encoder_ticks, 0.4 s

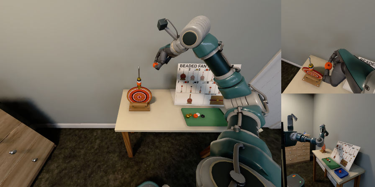R joints 63 70 -24 113 74 -92 66, 513 -301 324, 19 39 -90, 90 -43 0, 13, tips 18 28 106, 17 65 108, 6 45 62, -10 43 56, -22 42 51. Torso joints 525. Base. Head -25 42. Camera 128 -41 554, 67 -31 -67, -42 -91 0
2760,2846,1777,3337,2886,998,2794,13,18,28,106,17,65,108,6,45,62,-10,43,56,-22,42,51,525,0,0,2048,1763,2525

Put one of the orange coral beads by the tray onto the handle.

2868,2694,1686,3299,2782,926,2848,0,17,30,105,18,60,106,6,45,62,-11,42,56,-21,41,51,525,0,0,2048,1764,2526
